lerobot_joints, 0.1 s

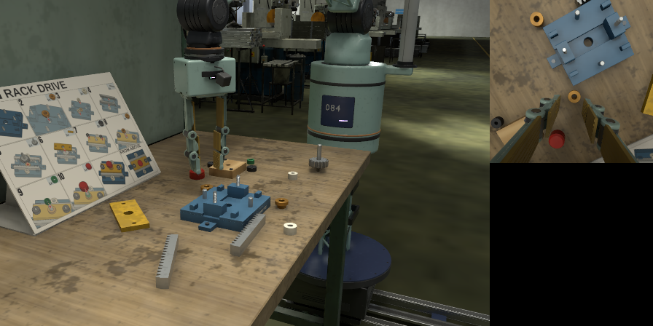R joints 8 57 82 0 43 -62, 927 -124 80, -2 0 -100, 81 -58 -2, 46. Torso joints 235. Base. Camera 1849 387 401, -87 -39 -30, -41 91 1
{"j1.pos": 7.9, "j2.pos": 56.8, "j3.pos": 81.9, "j4.pos": -0.1, "j5.pos": 42.6, "j6.pos": -62.4, "grip.pos": 26, "t1.pos": 235.3, "forward.pos": 0.0, "left.pos": 0.0, "turn_left.pos": 0.0}

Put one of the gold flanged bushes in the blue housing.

{"j1.pos": 7.9, "j2.pos": 56.9, "j3.pos": 82.4, "j4.pos": 0.3, "j5.pos": 40.8, "j6.pos": -63.3, "grip.pos": 26, "t1.pos": 235.4, "forward.pos": 0.0, "left.pos": 0.0, "turn_left.pos": 0.0}
